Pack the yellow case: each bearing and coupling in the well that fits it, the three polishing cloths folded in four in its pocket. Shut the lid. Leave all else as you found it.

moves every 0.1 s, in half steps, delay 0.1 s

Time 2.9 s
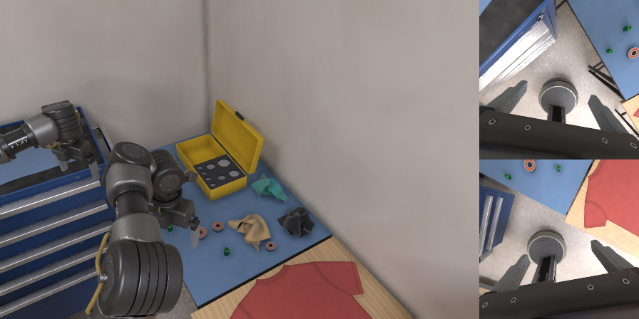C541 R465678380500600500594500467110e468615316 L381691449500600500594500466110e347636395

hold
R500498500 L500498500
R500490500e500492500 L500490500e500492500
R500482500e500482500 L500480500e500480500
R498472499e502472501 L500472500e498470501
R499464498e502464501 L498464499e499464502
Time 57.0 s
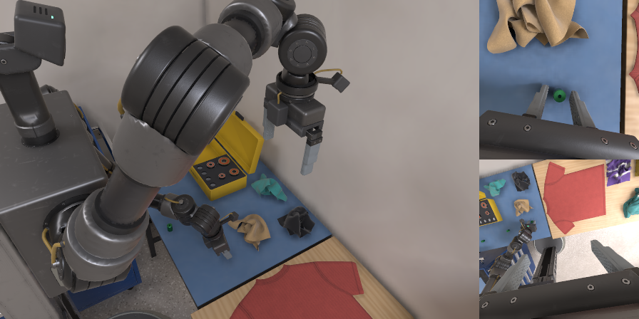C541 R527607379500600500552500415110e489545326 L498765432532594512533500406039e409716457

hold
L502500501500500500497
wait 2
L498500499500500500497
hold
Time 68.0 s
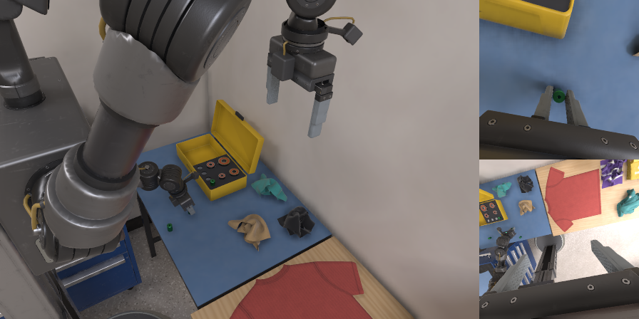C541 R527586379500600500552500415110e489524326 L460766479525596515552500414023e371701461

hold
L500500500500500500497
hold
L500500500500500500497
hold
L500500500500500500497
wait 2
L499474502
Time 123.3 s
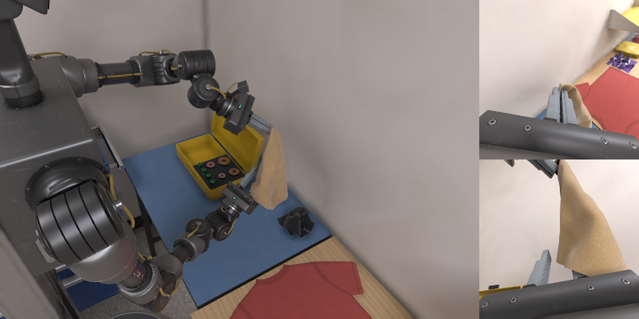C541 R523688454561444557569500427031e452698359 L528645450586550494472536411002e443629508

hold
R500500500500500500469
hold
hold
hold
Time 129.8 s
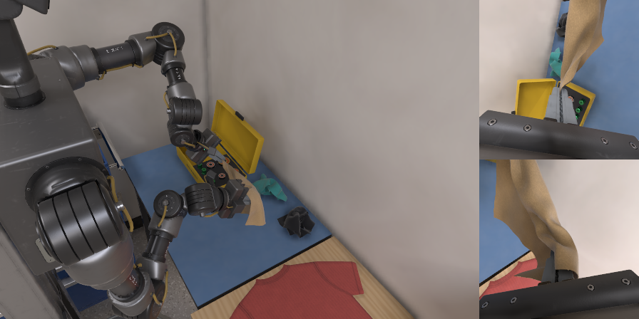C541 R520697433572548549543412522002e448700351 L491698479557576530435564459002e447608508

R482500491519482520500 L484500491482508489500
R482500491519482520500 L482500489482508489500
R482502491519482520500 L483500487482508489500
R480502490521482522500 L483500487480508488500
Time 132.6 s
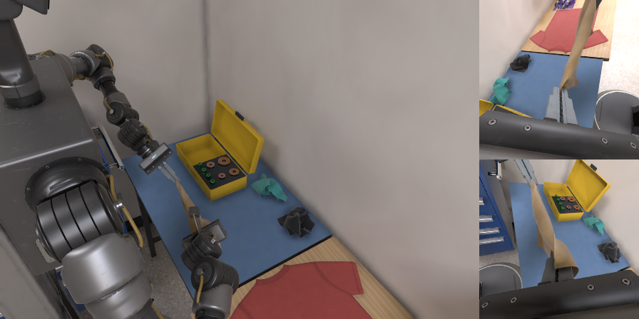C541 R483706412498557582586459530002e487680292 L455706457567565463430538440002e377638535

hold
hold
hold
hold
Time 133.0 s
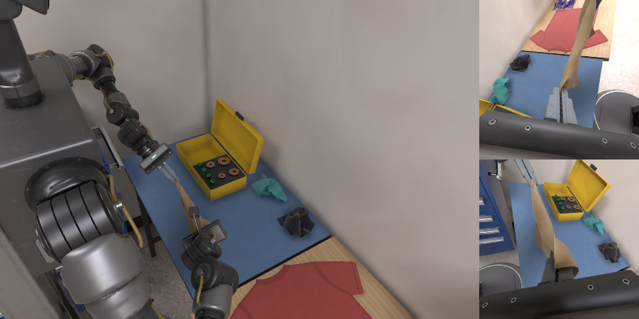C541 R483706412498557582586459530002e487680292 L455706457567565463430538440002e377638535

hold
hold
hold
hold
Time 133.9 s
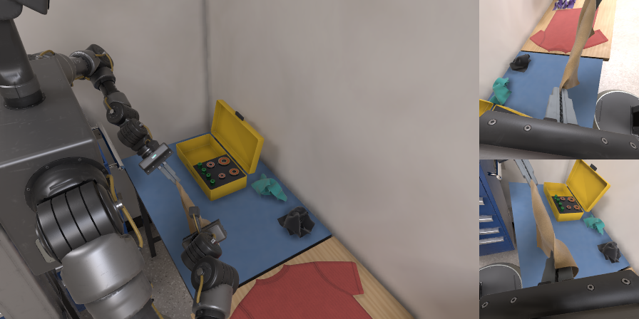C541 R483706412498557582586459530002e487680292 L455706457567565463430538440002e377638535

R494536498494500498500 L497508497
R492550498494500500500 L497512497
R494554498492500500500 L495514496
R492558498492500500500 L495516495
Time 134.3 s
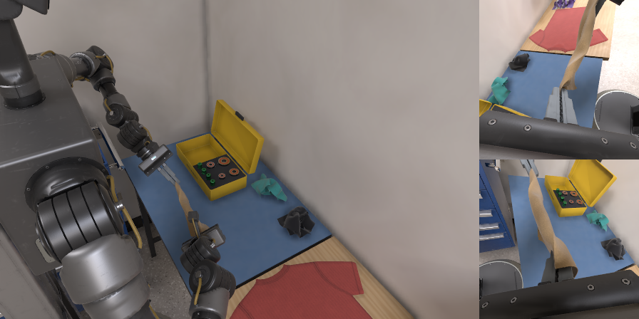C541 R482713412498560580586460532002e484682293 L455708457567565463430538440002e377639534

R494558500492500500500 L497516495
R496560499489500501500 L499516498
R499558502489500501500 L501518498
R507556504487500501500 L508526502501500502500
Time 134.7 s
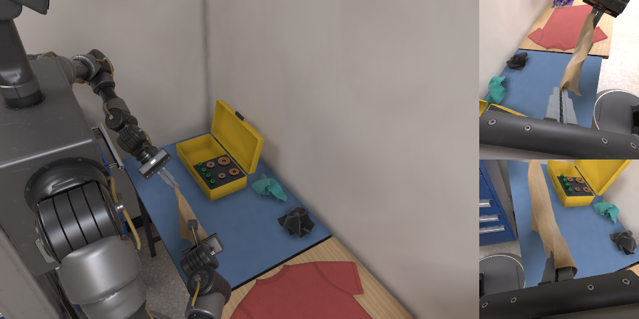C541 R481727412498566575586463535002e479686295 L454712456567565463430538440002e377642533

R512554508487500503500 L514538508502500507500
R520548512485500502500 L521546514506500510500
R522548512484498504500 L526548518508500510500
R525546513484498504500 L528548518507500512500
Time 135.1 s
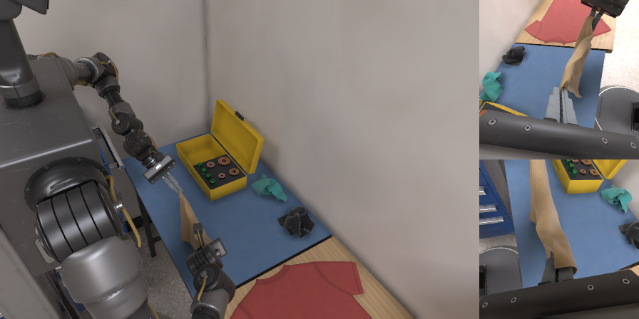C541 R484736414497572570586466538002e480688300 L457719458564568465428537441002e381644532

R525544513484498504500 L528548518505500512500
R527542514485498502500 L528548518505500512500e550502491
R525542513485498502500 L528546518508500510500e551502489
R525538513485498502500 L530544519509498511500
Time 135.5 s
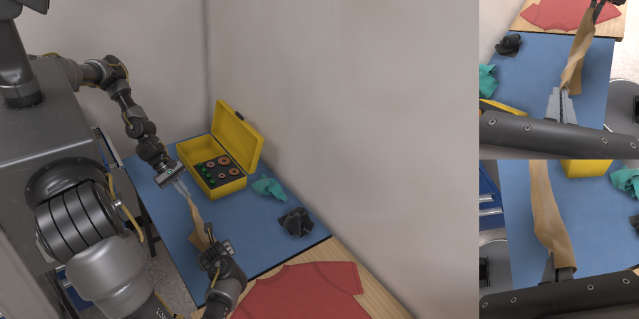C541 R489746417494579561586473543002e486689311 L464730462558575468425533443002e393645530

R523534513485500502500 L532544519509498511500
R523530513485500502500 L533542522510498509500
R523530513485500502500 L533542522512498510500
R523528513485498500500 L533542522512498510500
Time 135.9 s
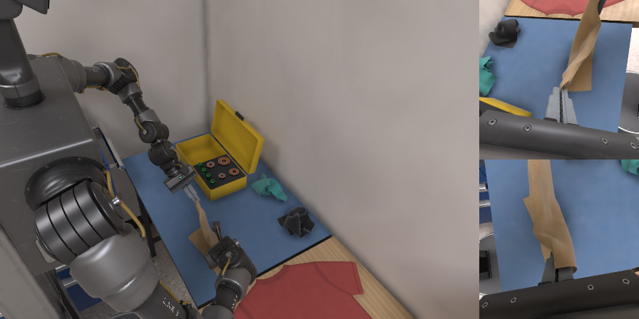C541 R494753420493585552587479546002e490689321 L471739466553581474424532444002e402647527

R523526513485498500500 L535540522511498511500
R523526513485500500500 L535540524511498511500
R523526513485500500500 L535540522512498510500e553504475
R524524511485500500500 L535540522512498510500
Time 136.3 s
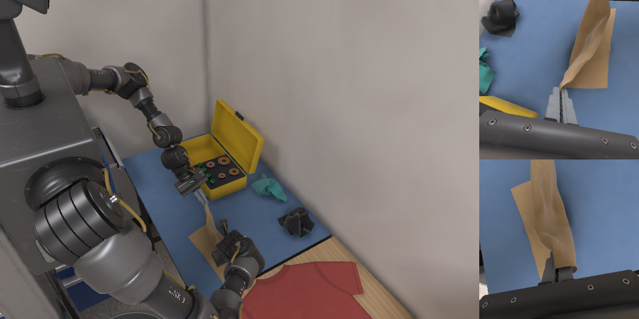C541 R499758422493589545586483548002e492688328 L477746471547586481422530445002e409648524

R524518511487500501500 L535538522512498510500
R522516510488500499500 L537536523509498511500
R518512511490498499500 L537534523508500510500
R518512509490500497500 L539532525508500510500
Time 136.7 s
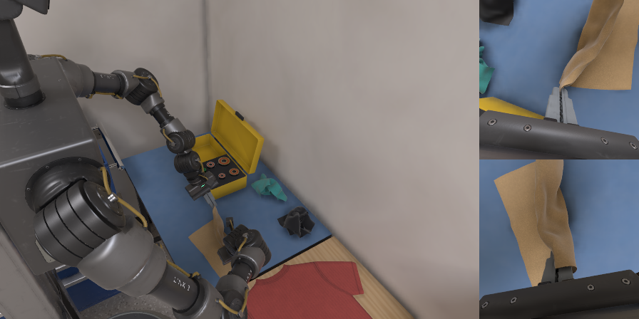C541 R504762425493593536586488549002e496686339 L486755476541590487420528446002e421651516

R518512511490500497500 L539534525508498510500
R518510509490500497500 L537534523508498508500
R516508509490500499500 L535532522506500508500
R514508508492500500500 L532528521506500508500
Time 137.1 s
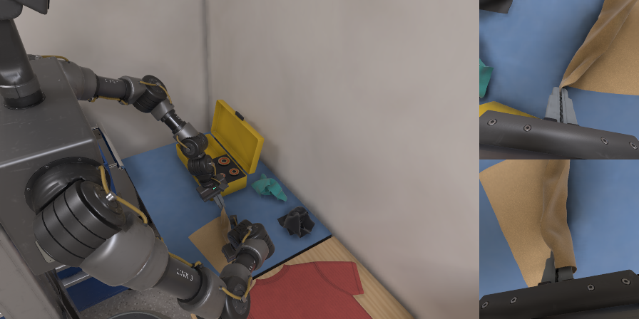C541 R507764427494595530586490550002e497684346 L493762481535593492419526447002e429654508

R512508508492500498500 L526524518506498508500
R511506505494500498500 L522518512505498505500
R510504503496500499500 L516514511503500503500
L511508507
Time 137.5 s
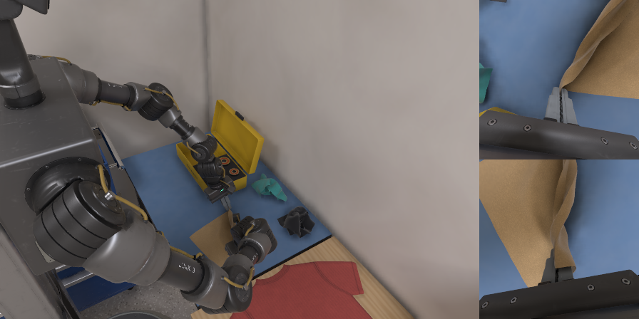C541 R509766428495596526586491550002e498683350 L498766483531595495418524447002e434656502

R501502502498500499500
hold
hold
hold
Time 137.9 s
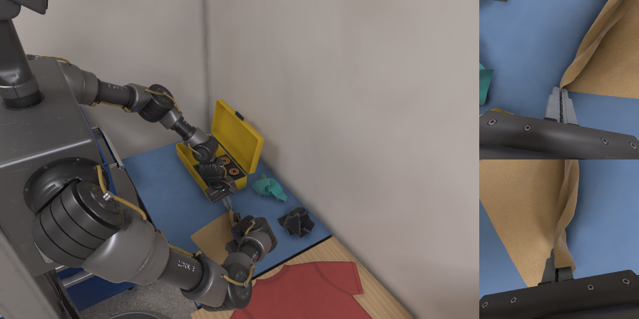C541 R510766428495597525586491551002e498683351 L498766484531595495418524448002e435656501

R502502501500500500538
hold
hold
hold
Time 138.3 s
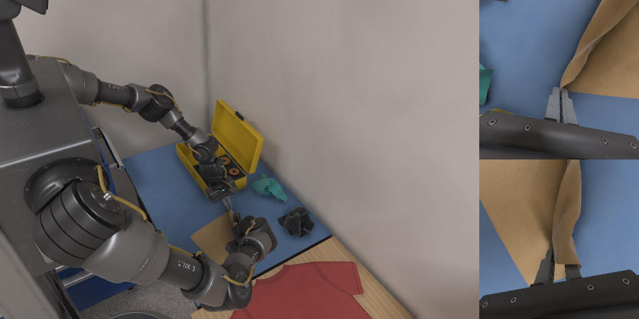C541 R510766428495597525586491551031e498683351 L498766484531595495418524448002e435656501

hold
hold
hold
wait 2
R512490503498500499500
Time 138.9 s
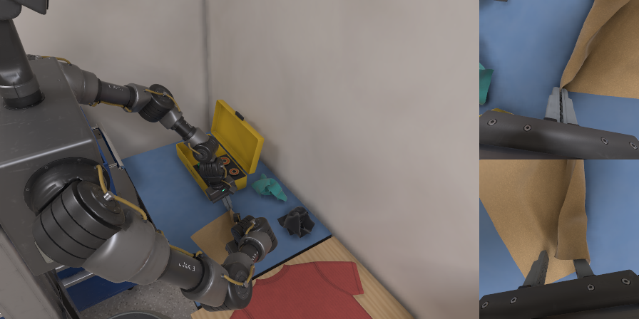C541 R510766428495597525586491551040e498683351 L498766484531595495418524448002e435656501

R523480506494500498500
R533472509490500497500
R535470508488500499500
R535462510490500499500
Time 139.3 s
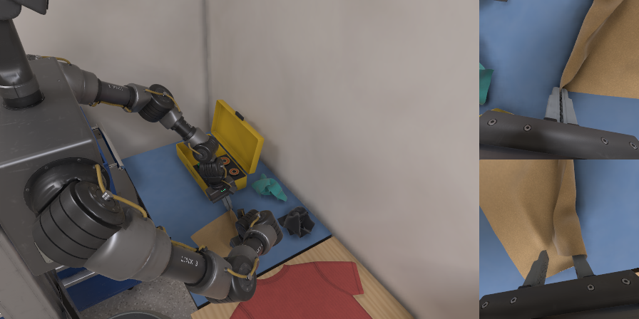C541 R514762429496598521586492551040e500680355 L498766484531595495418524448002e435656501

R533458509
R529458508496500499500
R523460506
R517462507
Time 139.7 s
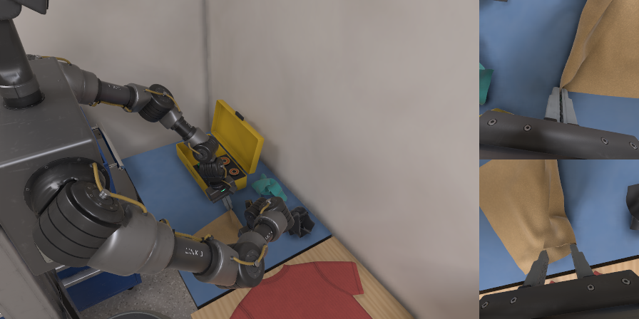C541 R521753431497598517586494551040e505675360 L498766484531595495418524448002e435656501

R515468506
R513474504
R510480503
hold
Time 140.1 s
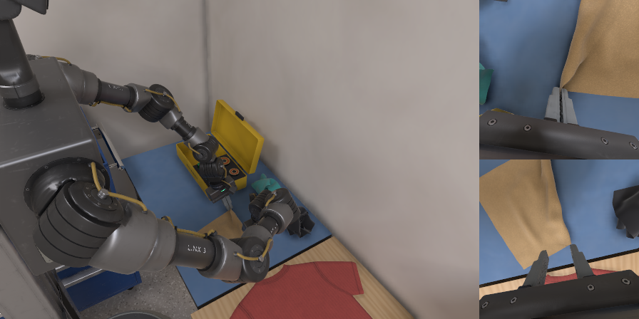C541 R523747432497598517586494551040e507672362 L498766484531595495418524448002e435656501

hold
hold
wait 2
R498514501496500499500
R491528502492500498496
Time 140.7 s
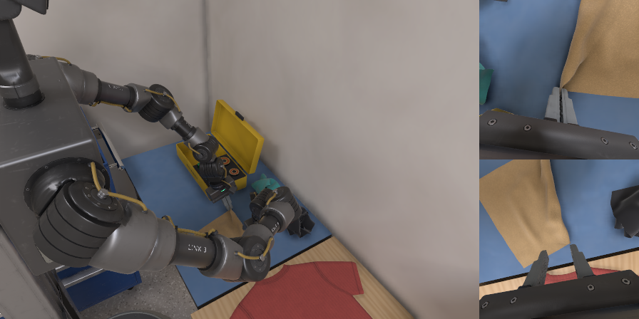C541 R524746432497599517586494551040e508671362 L498766484531595495418524448002e435656501

R485540502488500499500
R485544502486500498493
R484548504484500498500
R485548502485500496500
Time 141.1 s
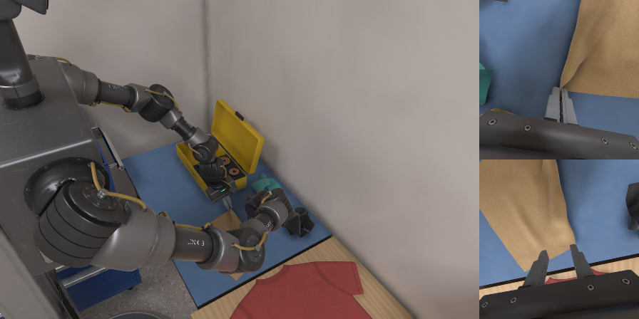C541 R521754432498600508586498552040e505671367 L498766484531595495418524448002e435656501

R487544501488500497500
R492542500490500497496
R496536501
R498530501
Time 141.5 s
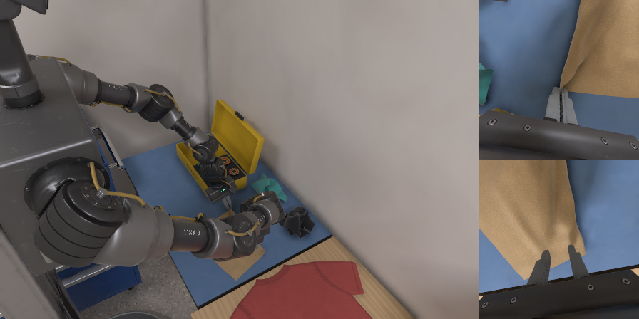C541 R518763432500600500586500552032e500670376 L498766484531595495418524448002e435656501

R500524500
R502516501
R502508501
hold
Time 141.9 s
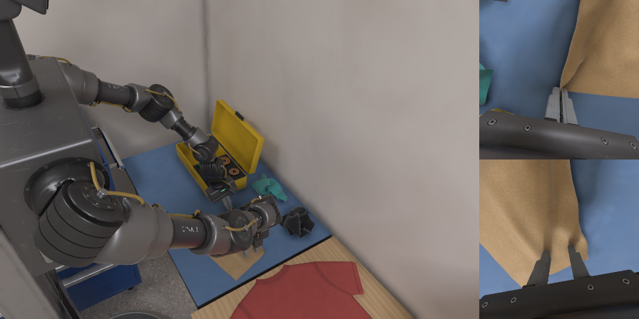C541 R518768432500600500586500552032e498670379 L498766484531595495418524448002e435656501

hold
R500502500
R499504502
hold
hold
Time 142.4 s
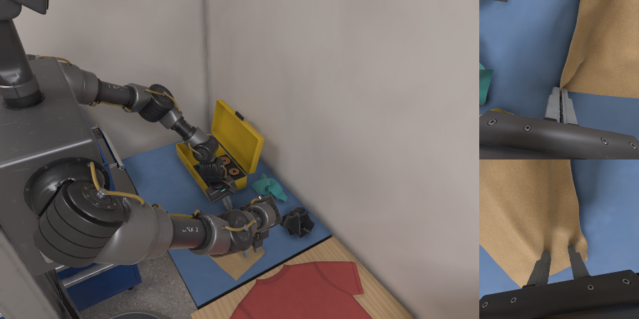C541 R518768432500600500586500552032e498670379 L498766484531595495418524448002e435656501

hold
R500502500500500500495
hold
hold
hold
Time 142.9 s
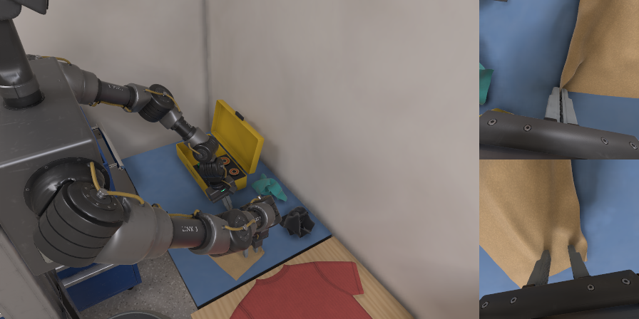C541 R518768432500600500586500552028e498670379 L498766484531595495418524448002e435656501

R502500501500500500496
hold
hold
R500502500500500500495
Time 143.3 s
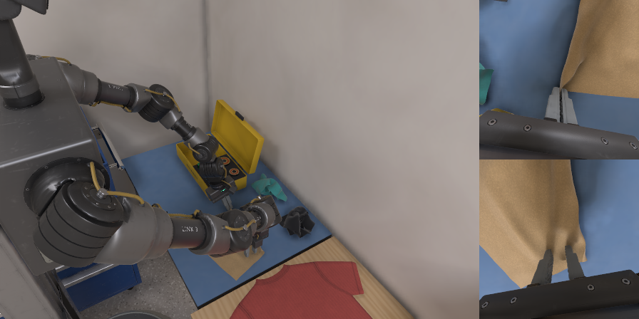C541 R518768432500600500586500552023e498670379 L498766484531595495418524448002e435656501

hold
hold
hold
R500500500500500500496
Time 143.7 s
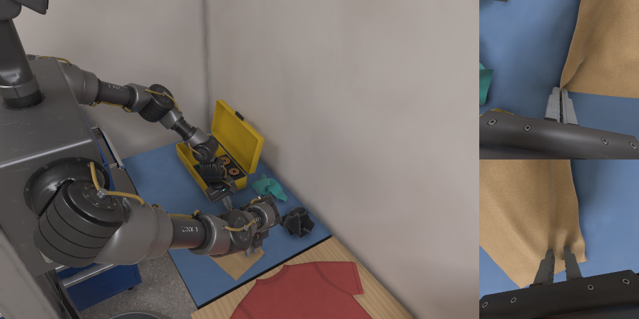C541 R518768432500600500586500552018e498671379 L498766484531595495418524448002e435656501

hold
R502502501
hold
R502500501499500502496
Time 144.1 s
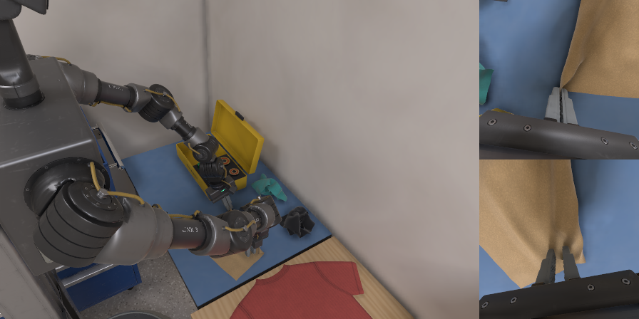C541 R518768432500600500586500552014e498671379 L498766484531595495418524448002e435656501

hold
R500502500500500500497
R500502500
R500502500500500500497
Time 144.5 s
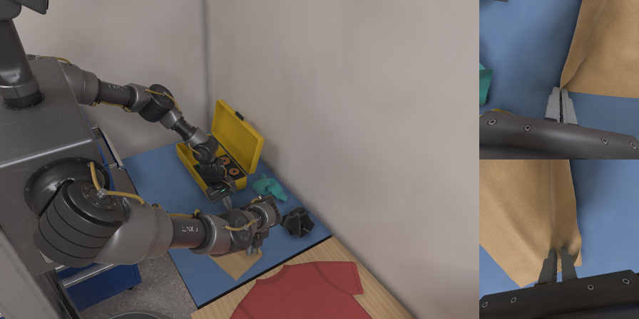C541 R518768432500600500586500552009e498670379 L498766484531595495418524448002e435656501

hold
R499502502500500500495
hold
hold
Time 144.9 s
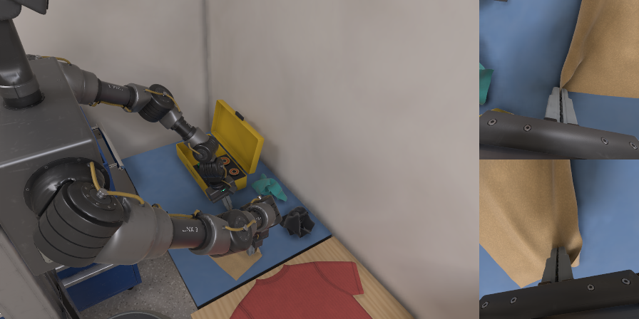C541 R518768432500600500586500552001e498670379 L498766484531595495418524448002e435656501

R502502501
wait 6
R501494498500498500500 L498488499501498502500
R499486496500496500500 L493472494501496504500e504476516
R496480493500494500500 L489460487499494504500e501466525
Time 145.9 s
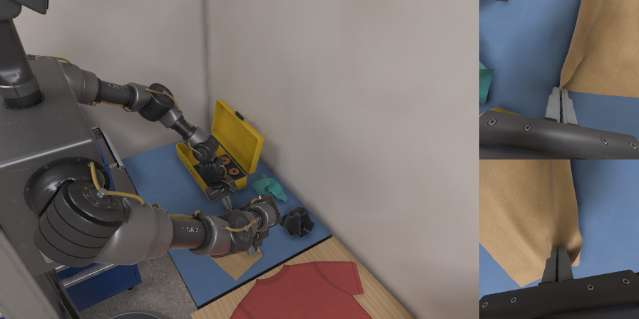C541 R518767432500600500585500552001e498671378 L498765484530595496418523447002e435655501

R493476488500494500500 L481456480499494504500
R490476483500494500500 L476456475499494504500
R489478480500494500500 L471462469499494504500
R489482478499494502500 L468470466499494504500
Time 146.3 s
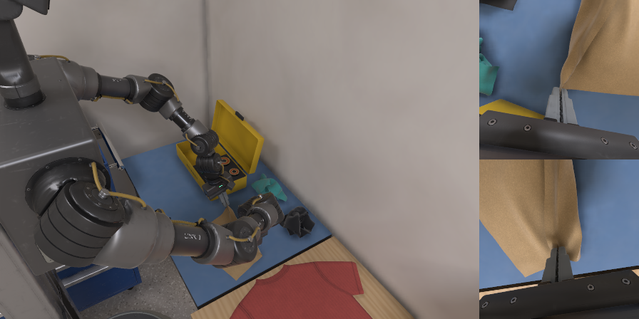C541 R517762429501600500583499556001e501673371 L493755479528596497421521443002e434648508

R490486476499494502500 L467476462498494506500
R488490476500494500500 L465482461
R487494473500494500500 L463488461499496504500
R486496475 L460494458499496504500
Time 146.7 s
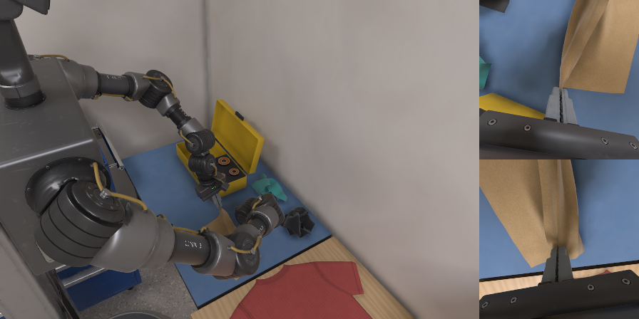C541 R514759424500600500580500560001e502675364 L486751471525597497422519440002e432648509

R487498473500496500500 L460498458499494504500e502504494
R486500475500494500500 L462502458499494504500
R486502475500494500500 L464506459499494504500
R486506475499494502500 L462514458499496504500
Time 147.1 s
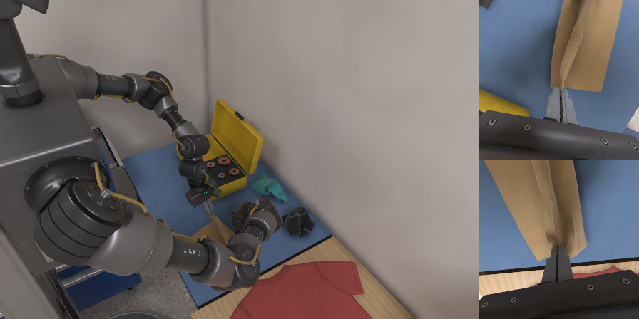C541 R512759419500600500578499562001e502677360 L480751463523597497424517437002e432649509

R488508476499494502500 L463518461499496504500
R488512476498494499500 L463524463499494504500
R487516480500494500500 L468528464499494504500
R490518483500494500500 L472534467499494504500
